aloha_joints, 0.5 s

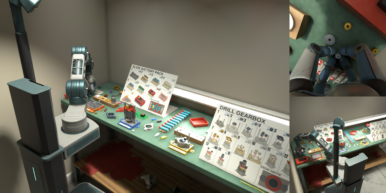R joints -40 2 42 82 0 56 -34, 542 395 18, -1 0 -100, 29 96 -1, 22, tips 0 -21 157, 21 0 157, 0 20 157, -20 0 158. Torso joints 576. Base. Camera -673 -970 791, 76 51 -41, 56 -83 1
[-0.706, 0.028, 0.727, 1.436, -0.002, 0.986, -0.596, 0.14, 0.000, -0.021, 0.157, 0.021, 0.000, 0.157, 0.000, 0.020, 0.157, -0.020, 0.000, 0.158, 0.576, 0.000, 0.000, 0.000]

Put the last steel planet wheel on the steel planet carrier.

[-0.706, 0.028, 0.728, 1.436, -0.003, 0.986, -0.596, 0.03, 0.000, -0.012, 0.157, 0.012, 0.000, 0.158, 0.000, 0.012, 0.158, -0.011, 0.000, 0.158, 0.576, 0.000, 0.000, 0.000]
